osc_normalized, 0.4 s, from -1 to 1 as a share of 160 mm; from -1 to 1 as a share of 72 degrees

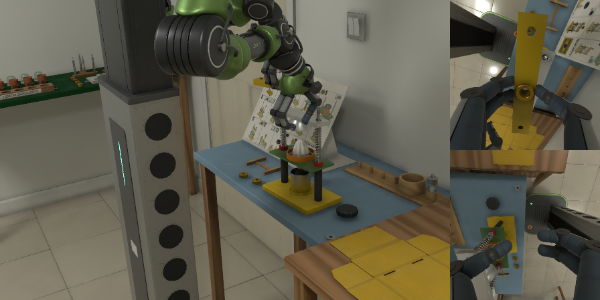R 222 -160 282, 0 1 -100, -99 -13 0, 34, tips 0 -26 129, 12 25 130, -12 25 130. L 291 13 345, 0 -1 -100, 97 25 0, 25, tips 0 21 144, 12 -21 146, -12 -21 146. Base. Camera -492 -1212 732, 41 84 -37, 89 -46 -7

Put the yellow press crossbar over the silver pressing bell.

[0.000, -0.002, 0.000, 0.000, 0.000, 0.000, 0.46, 0.000, 0.000, 0.000, 0.000, 0.000, 0.000, 0.000, 0.000, 0.000, 0.044, -0.113, -0.105, 0.005, -0.001, -0.086, 0.83, 0.000, 0.000, 0.000, 0.000, 0.000, 0.000, 0.000, 0.000, 0.000, 0.000, 0.000, 0.000]
